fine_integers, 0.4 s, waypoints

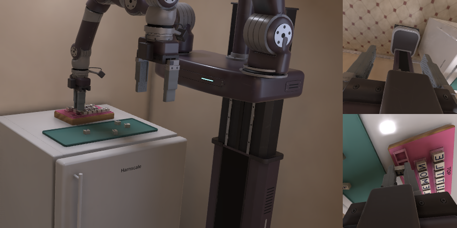R 141 -637 72, 0 0 -100, -8 -100 0, 20. L 391 134 321, 0 0 -100, 0 -100 0, 94. Base. Camera 1075 960 554, -65 -72 -26, -76 65 8
14144,-63656,7235,31348,-1205,-20,1969,39118,13366,32080,-31408,1,27,9400,0,0,0

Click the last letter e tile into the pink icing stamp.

13797,-64481,7092,31365,953,-4,0,39120,13377,32075,-31415,0,18,9400,-2,1,1
